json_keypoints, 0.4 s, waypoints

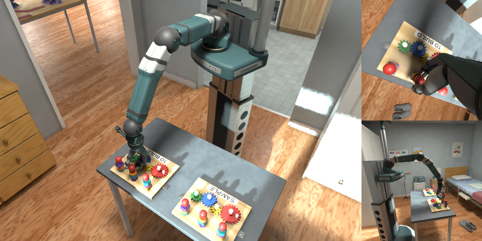R 640 147 104, 60 4 -80, -80 -5 -60, 35, tips 15 22 125, 21 72 125, 4 72 125. Base. Camera 852 863 1020, -42 -61 -67, -82 57 -2
{"arm": {"points": [567.4, 142.3, 199.4, 661.6, 147.9, 120.3, 617.9, 145.4, 87.2], "thumb": [15.2, 21.9, 124.7], "index": [20.9, 71.7, 125.3], "middle": [3.9, 71.9, 125.4]}, "base": [0.0, 0.0, 0.000]}

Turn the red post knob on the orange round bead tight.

{"arm": {"points": [568.5, 139.1, 199.9, 659.5, 149.2, 118.6, 621.1, 144.9, 89.5], "thumb": [15.2, 27.9, 124.8], "index": [20.9, 66.7, 125.3], "middle": [3.9, 66.9, 125.4]}, "base": [-0.1, 0.0, 0.000]}
